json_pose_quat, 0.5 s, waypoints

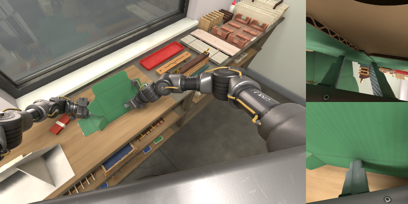R 562 49 76, 26 63 -73, 72 -63 -29, 0. L 594 208 29, 2 -87 -49, 100 2 1, 46. Base. Head -11 56. Camera 117 -15 736, 55 -10 -83, -18 -98 0
{"right": {"position": [0.562, 0.049, 0.076], "rotation": [0.267, -0.868, -0.336, -0.252], "gripper": 0.000}, "left": {"position": [0.594, 0.208, 0.029], "rotation": [0.364, 0.604, 0.615, -0.353], "gripper": 0.046}, "base": [0.000, 0.000, 0.000], "head": [-0.185, 0.976]}

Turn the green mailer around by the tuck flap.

{"right": {"position": [0.524, 0.030, 0.075], "rotation": [0.270, -0.866, -0.335, -0.254]}, "left": {"position": [0.593, 0.209, 0.020], "rotation": [0.357, 0.605, 0.620, -0.349]}}
